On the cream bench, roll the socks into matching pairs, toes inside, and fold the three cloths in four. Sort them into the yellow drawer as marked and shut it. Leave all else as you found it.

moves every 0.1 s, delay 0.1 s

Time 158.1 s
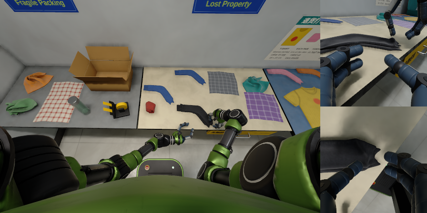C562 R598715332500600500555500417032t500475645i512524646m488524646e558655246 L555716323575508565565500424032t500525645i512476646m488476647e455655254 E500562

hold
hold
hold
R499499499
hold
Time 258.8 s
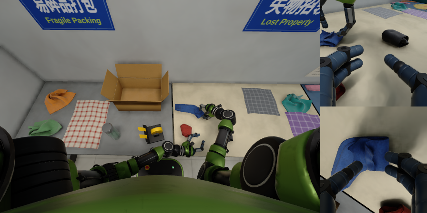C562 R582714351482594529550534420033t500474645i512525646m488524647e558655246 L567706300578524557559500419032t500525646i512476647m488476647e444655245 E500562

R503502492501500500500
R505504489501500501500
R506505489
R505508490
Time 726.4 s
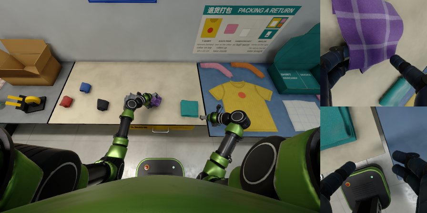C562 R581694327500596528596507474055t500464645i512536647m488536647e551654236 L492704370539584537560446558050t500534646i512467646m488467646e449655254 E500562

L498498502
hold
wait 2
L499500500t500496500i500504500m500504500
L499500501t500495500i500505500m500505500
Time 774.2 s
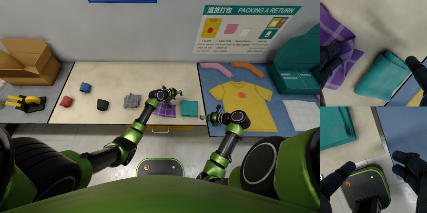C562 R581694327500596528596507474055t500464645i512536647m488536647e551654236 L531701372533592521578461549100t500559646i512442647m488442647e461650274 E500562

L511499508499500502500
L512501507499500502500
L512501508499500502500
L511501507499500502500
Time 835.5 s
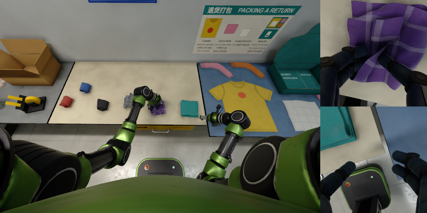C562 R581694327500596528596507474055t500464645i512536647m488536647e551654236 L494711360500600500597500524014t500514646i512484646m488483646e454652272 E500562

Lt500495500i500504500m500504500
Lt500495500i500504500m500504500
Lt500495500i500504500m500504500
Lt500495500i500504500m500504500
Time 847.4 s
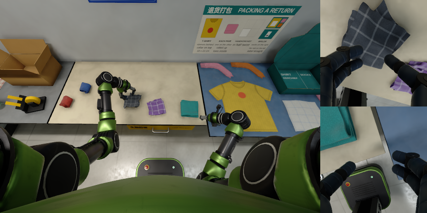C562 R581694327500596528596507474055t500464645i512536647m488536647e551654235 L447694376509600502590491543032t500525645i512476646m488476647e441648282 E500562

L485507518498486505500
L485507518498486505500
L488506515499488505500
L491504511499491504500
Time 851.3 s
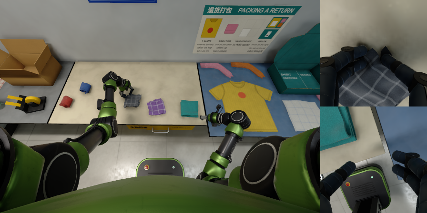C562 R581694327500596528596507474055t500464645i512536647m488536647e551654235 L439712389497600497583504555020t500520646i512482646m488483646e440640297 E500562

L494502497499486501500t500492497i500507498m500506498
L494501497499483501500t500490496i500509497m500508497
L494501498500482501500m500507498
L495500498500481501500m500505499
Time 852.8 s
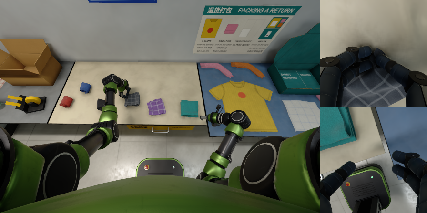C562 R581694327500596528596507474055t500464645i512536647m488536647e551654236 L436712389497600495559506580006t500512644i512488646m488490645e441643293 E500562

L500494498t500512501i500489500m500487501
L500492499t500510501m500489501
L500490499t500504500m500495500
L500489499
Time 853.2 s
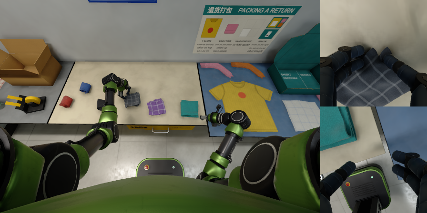C562 R581694327500596528596507474055t500464645i512536647m488536647e551654235 L436710388497600495559506580031t500525645i512477647m488477647e441644292 E500562

L500487499
L500486499
L500486499
L500486499
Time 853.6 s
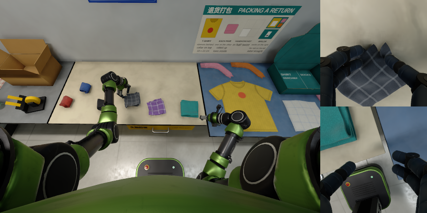C562 R581694327500596528596507474055t500464645i512536647m488536647e551654235 L436706388497600495559506580032t500525645i512476647m488476646e441644292 E500562

L500487499
L500489500
hold
hold
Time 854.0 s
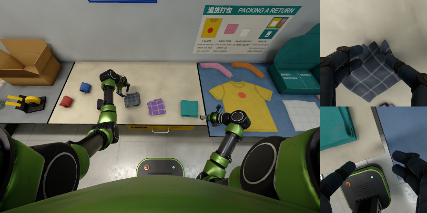C562 R581694327500596528596507474055t500464645i512536647m488536647e551654235 L436702388497600495560506580032t500525645i512476647m488476646e441644291 E500562

hold
L500499499
hold
R498500498500499499500t500508501i500491500m500491500
R493501496501496498500t500512501i500488500m500488500
R486502493502491495500t500502500i500498500m500498500
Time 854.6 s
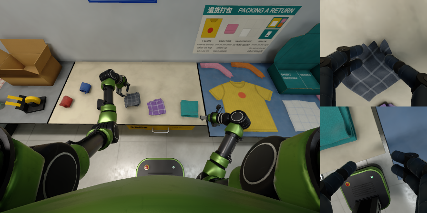C562 R581694326500596528596507475048t500467646i512532647m488532647e551654235 L436702388497600495560506580032t500525645i512476647m488476646e441644291 E500562

R479503490502487493500t500511497i500491498m500491498
R475504488503484492500t500503499i500498499m500498499
R473504488503483491500t500513497i500490498m500490498
R473505488503482491500t500500502i500498501m500499501
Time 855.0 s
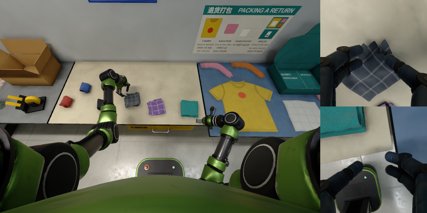C562 R574695323504595531600499490032t500476644i512525646m488525646e549654230 L436702388497600495560506580032t500525645i512476647m488476646e441644291 E500562

R473505488503482491500t500504500i500496500m500496500
R473504488503482491500t500495502i500502501m500502501
R473504487503482491500
R473504487503482491500
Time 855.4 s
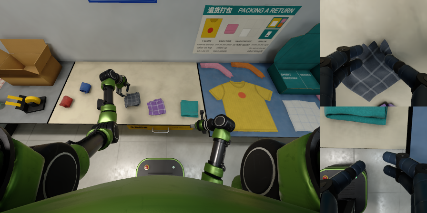C562 R564697320508593535598487512027t500478645i512522646m488522646e549652222 L436702388497600495560506580032t500525645i512476647m488476646e441644292 E500562

R473505487504482491500i500501500
R473505488504482491500
R473505488503482491500
R474506489503483491500
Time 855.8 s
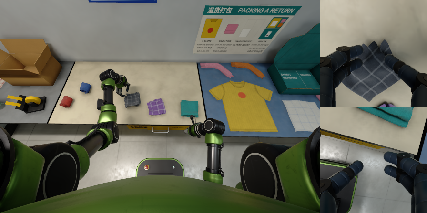C562 R555698316510591541591475532031t500475646i512524647m488524646e553649214 L436702389497600495560506580032t500525645i512476647m488476646e441644292 E500562

R474507489503483491500
R474508490503482491500
R473509491503482491500
R472511492503482491500
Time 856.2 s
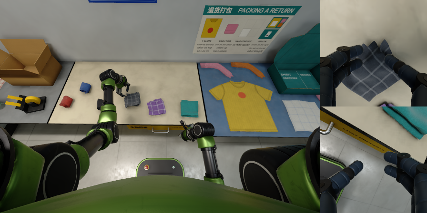C562 R545701313511588547579464549031t500475646i512524647m488524646e561648210 L436702389497600495560506580032t500525645i512476647m488476646e441644292 E500562

R470513494503482492500
R469515495503482492500
R469517496503482491500
R469519497503482491500
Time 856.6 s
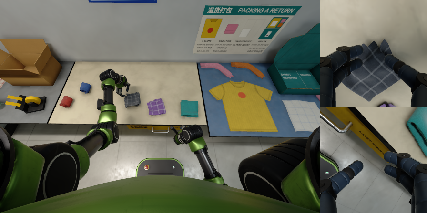C562 R535706311510585552562454563031t500475646i512524647m488524646e571648212 L436702389497600495560506580032t500525645i512476647m488476646e441644292 E500562

R469519498503482491500
R469520499503483491500
R469520499503483491500
R469520499503482491500
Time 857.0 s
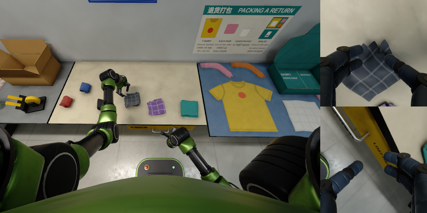C562 R523713311508581557541445573031t500475646i512524647m488524646e576650220 L436702389497600495560506580032t500525645i512476647m488476646e441644292 E500562

R470520499503482491500
R470520499503482491500
R470520499503482491500
R472518499503484492500
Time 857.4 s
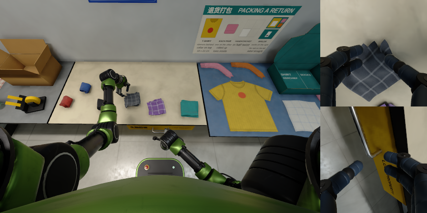C562 R513720311505578562518438577031t500475646i512524647m488524646e575652230 L436702388497600495560506580032t500525645i512476647m488476646e441644292 E500562

R477515499502487494500
R485510499501491496500
R492504499
hold
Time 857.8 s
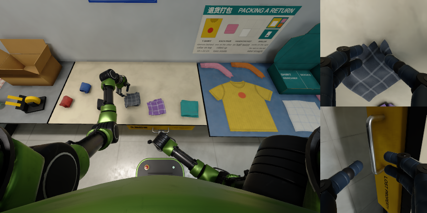C562 R505725311501577564502436577031t500475646i512524647m488524646e571654236 L436702388497600495560506580032t500525645i512476647m488476646e441644291 E500562

hold
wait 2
R500502502t500503499i500498500m500499500
R500506504t500508498i500495499m500495499
R500510508t500504499i500498500m500498500
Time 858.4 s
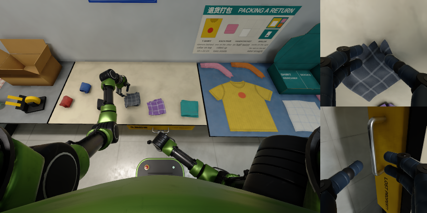C562 R505725311501577564501436577031t500475646i512523647m488524646e571654237 L436702388497600495560506580032t500525645i512476647m488476646e441644292 E500562

R501513510t500508498i500494499m500494499
R501514511t500497501i500501501m500501501
R501515511
R500515512
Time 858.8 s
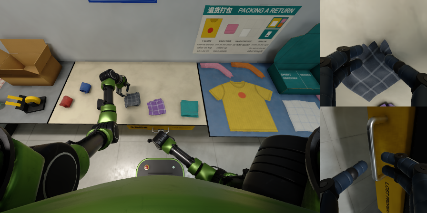C562 R505730315501577564501436577020t500482644i512519646m488519646e568655238 L436702388497600495560506580032t500525645i512476647m488476646e441644292 E500562

R500515512m500501500
R501513510
R500509507
R501505504
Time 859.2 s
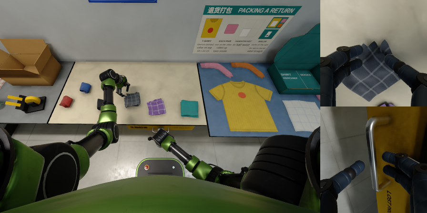C562 R505735319501577564501436577026t500478645i512521647m488521647e565655240 L436702388497600495560506580032t500525645i512476647m488476646e441644292 E500562

hold
hold
hold
R500500500t500504500i500495500m500496500
R500501501t500505500i500494500m500495500
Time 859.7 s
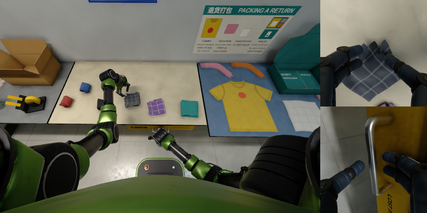C562 R505737320501577564501436577026t500478645i512521647m488521647e564655241 L436702388497600495560506580032t500525645i512476647m488476646e441644292 E500562

R500501501
R500501501t500505500i500494499m500495500
R500501501t500505500i500494499m500495500
R500502501t500505500i500494500m500495500
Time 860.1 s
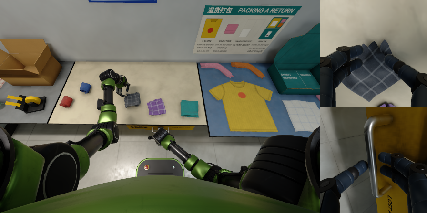C562 R505737321501577564501436577014t500484645i512514647m488516647e563655241 L436702388497600495560506580032t500525645i512476647m488476646e441644291 E500562

Rt500505500i500495500m500495500
Rt500505500i500495500m500495500
Rt500505500i500495500m500495500
Rt500505500i500495500m500495500
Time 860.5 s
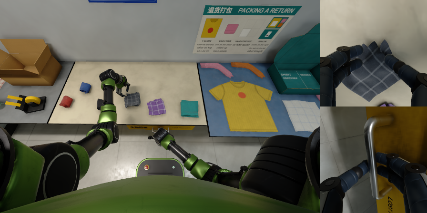C562 R505738321501577564501436577003t500490645i512508647m488510647e563655242 L436702388497600495560506580032t500525645i512476647m488476646e441644291 E500562

Rt500503500m500495500
Rt500505497i500497498m500497498
Rt500512493i500491495m500492495
Rt500519489i500486492m500487493
hold
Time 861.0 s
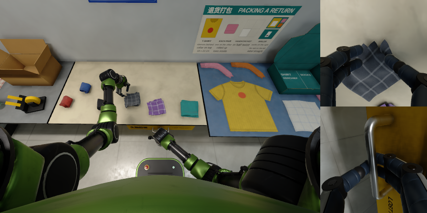C562 R505738321501577564501436577000t500493645i512505646m488505646e563655242 L436702388497600495560506580032t500525645i512476647m488476646e441644291 E500562

hold
hold
hold
R501497496
R501497494
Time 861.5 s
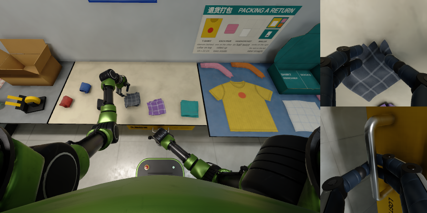C562 R505738321501577564501436577000t500495644i512503645m488503645e563655242 L436702388497600495560506580032t500525645i512476647m488476646e441644291 E500562

R501497491
R500497490
R500497490
R501496490
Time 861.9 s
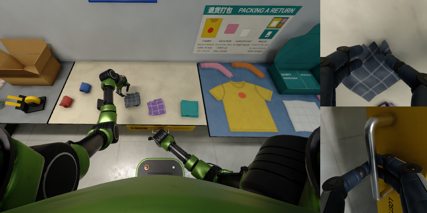C562 R505738319501577564501436577000t500495644i512503645m488503645e564655241 L436702388497600495560506580032t500525645i512476647m488476646e441644291 E500562

R501496490
R501497490
R501497490
R501497490
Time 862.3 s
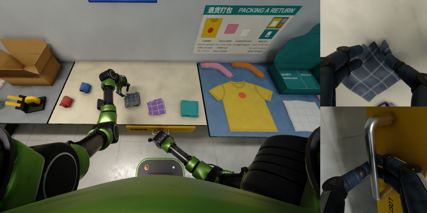C562 R505738317501577564501436577000t500495644i512503645m488503645e565655240 L436702388497600495560506580032t500525645i512476647m488476646e441644291 E500562

R501497490
R501497490
R501497490
R501497490
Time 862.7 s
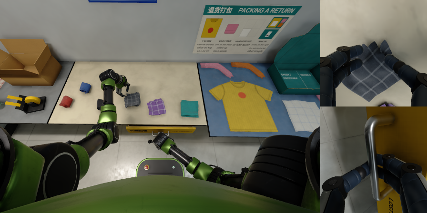C562 R505738314501577564501436577000t500495644i512503645m488503645e566655239 L436702388497600495560506580032t500525645i512476647m488476646e441644291 E500562

R501497490
R501497490
R501497490
R501497490
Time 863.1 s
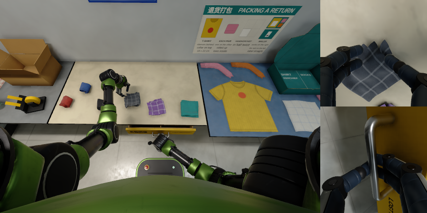C562 R505738312501577564501436577000t500495644i512503645m488503645e568655239 L436702388497600495560506580032t500525645i512476647m488476646e441644291 E500562

R501497490499500500500
R501497490
R501497490499500500500
R501497490499500500500
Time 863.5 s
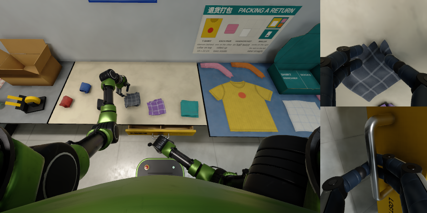C562 R505738309501577564501436577000t500495644i512503645m488503645e569654238 L436702388497600495560506580032t500525645i512476647m488476646e441644291 E500562

R501497490
R501497490499499500500
R501497490499499500500
R501497490498500500500
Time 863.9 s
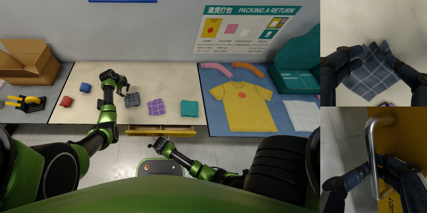C562 R505738307501578563501437578000t500495644i512503645m488503645e570654238 L436702388497600495560506580032t500525645i512476647m488476646e441644291 E500562

R501497490
R501497490
R501497490499500500500
R501497490
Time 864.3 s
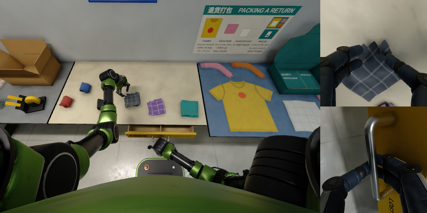C562 R505738304501579562501438579000t500495644i512503645m488503645e571654237 L436702388497600495560506580032t500525645i512476647m488476646e441644291 E500562

R501497490
R501497490499500500500
R501497490
R501497490499500500500
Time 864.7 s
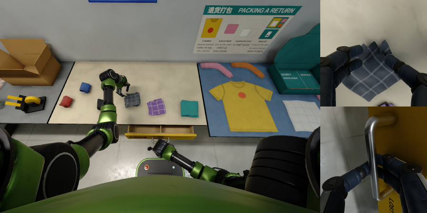C562 R505738302501579561501439579000t500495644i512503645m488503645e572654237 L436702388497600495560506580032t500525645i512476647m488476646e441644291 E500562

R501497490499500500500
R502497490
R502497490498500500500
R502497490
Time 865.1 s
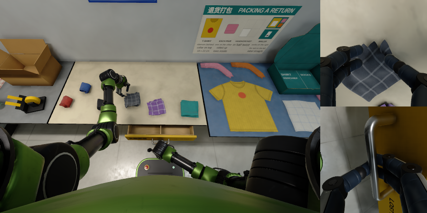C562 R505738299501580560501440580000t500495644i512503645m488503645e573654237 L436702388497600495560506580032t500525645i512476647m488476646e441644291 E500562

R502497490
R502497490499500500500
R502497490
R502497490499499500500
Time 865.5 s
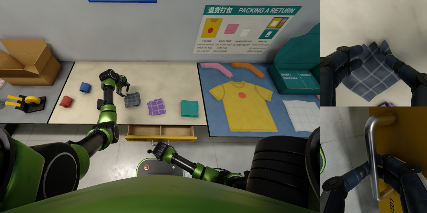C562 R505738297501581559501441581000t500495644i512503645m488503645e574654237 L436702388497600495560506580032t500525645i512476647m488476646e441644291 E500562

R502497490
R502497490498500500500
R501497490
R502497490
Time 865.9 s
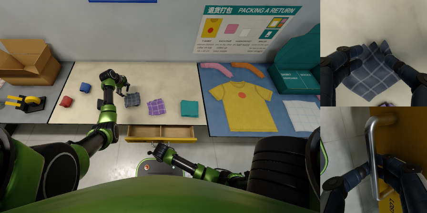C562 R505739294501582558501442582000t500495644i512503645m488503645e575653237 L436702388497600495560506580032t500525645i512476647m488476646e441644291 E500562

R502497490499500500500
R502497490
R502497490
R502497489499500500500
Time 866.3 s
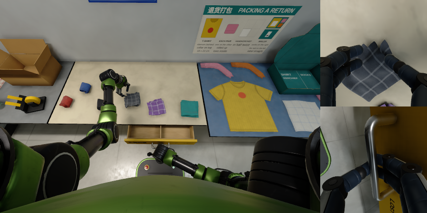C562 R504739292501582557501443582000t500495644i512503645m488503645e576653237 L436702388497600495560506580032t500525645i512476647m488476646e441644291 E500562

R502497489
R502497490498500500500
R502497490
R502497490
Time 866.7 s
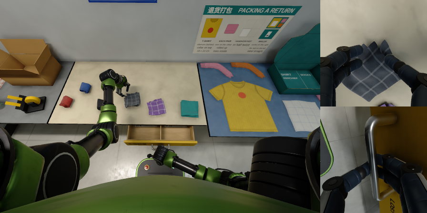C562 R504739289501583556501444583000t500495644i512503645m488503645e577653237 L436702388497600495560506580032t500525645i512476647m488476646e441644291 E500562

R502497490499500500500
R502497490
R502497490499500500500i500487494m500489495
R502497490
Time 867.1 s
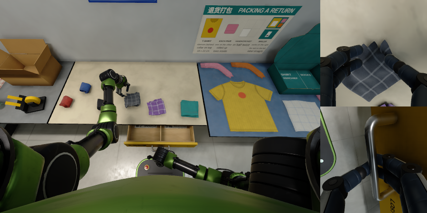C562 R504739287501584555501445584000t500495643i512503645m488503645e578653237 L436702388497600495560506580032t500525645i512476647m488476646e441644291 E500562

R502497490498499500500
R502497490
R502497490
R502497490499500500500
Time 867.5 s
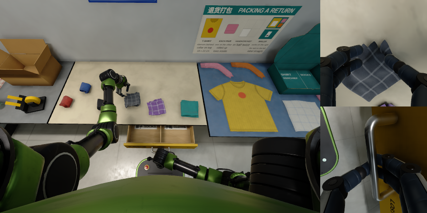C562 R504739284500585553501447585000t500495644i512502645m488503645e579653237 L436702388497600495560506580032t500525645i512476647m488476646e441644291 E500562

R502497490
R502497490
R502497490499500499500
R502497490498500499500
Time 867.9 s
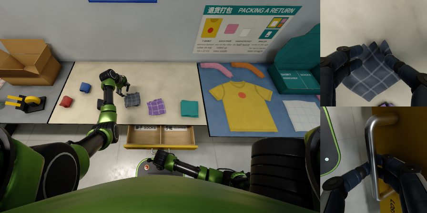C562 R504739282500585553501447585000t500495644i512502645m488503645e580652238 L436702388497600495560506580032t500525645i512476647m488476646e441644291 E500562

R502497490
R502497490
R502497490499500500500
R502497490
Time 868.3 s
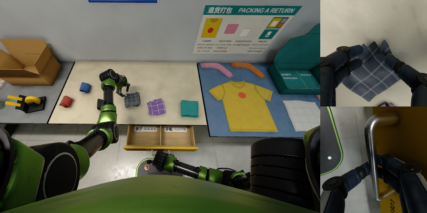C562 R504739279501586552500448586000t500495644i512502645m488503645e580652238 L436702388497600495560506580032t500525645i512476647m488476646e441644291 E500562

R502497490499500500500
R502497490499500500500
R502497490498500500500
R502497490
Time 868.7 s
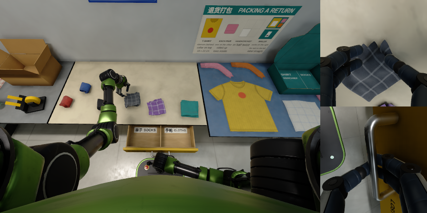C562 R504739277501586551501449586000t500495643i512502645m488503645e581652239 L436702388497600495560506580032t500525645i512476647m488476646e441644291 E500562

R502497490
R502497490499500500500
R502497490
R503497490499500500500
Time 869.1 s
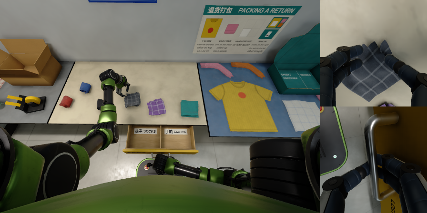C562 R504739274501587549501451587000t500495643i512502645m488503645e582652239 L436702388497600495560506580032t500525645i512476647m488476646e441644291 E500562

R503497490499500500500
R502497490
R502497490498500500500
R502497490
